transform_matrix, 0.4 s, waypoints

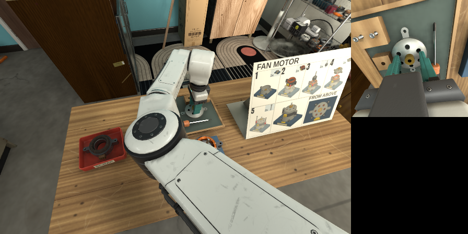R 901 14 47, 0 0 -100, -100 -3 0, 44. Base. Head -12 56. Camera 512 181 575, 55 -11 -83, -20 -98 0
matrix: 0.029 -1.000 0.000 0.901 -1.000 -0.029 0.001 0.014 -0.001 0.000 -1.000 0.047; gripper: 0.044
base: 0.000 0.000 0.000
head: -0.204 0.973

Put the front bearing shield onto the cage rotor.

matrix: 0.029 -1.000 0.001 0.901 -1.000 -0.029 0.001 0.014 -0.001 -0.001 -1.000 0.047; gripper: 0.000
head: -0.203 0.973
